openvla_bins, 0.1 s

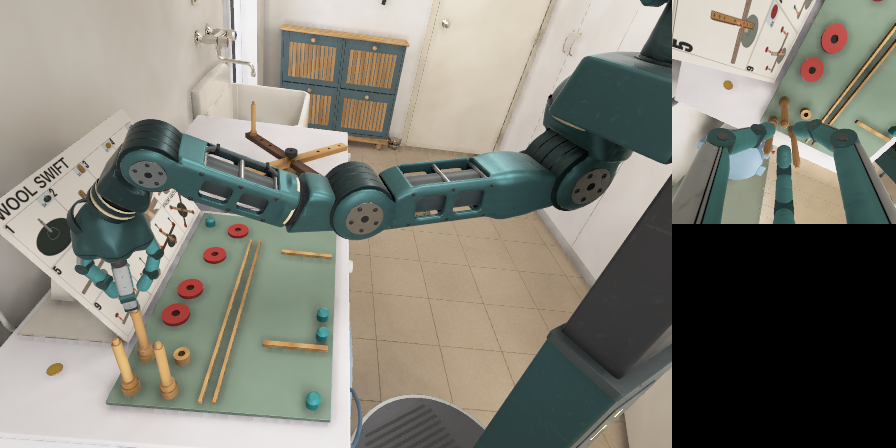R -307 100 579, -12 81 58, 99 12 4, 25, tips 0 -21 152, 18 11 152, -18 10 152. Base. Camera 621, 12 -80 -58

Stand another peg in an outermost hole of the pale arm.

128 135 133 128 128 128 44 128 128 128 128 128 128 128 128 128 128 128 128
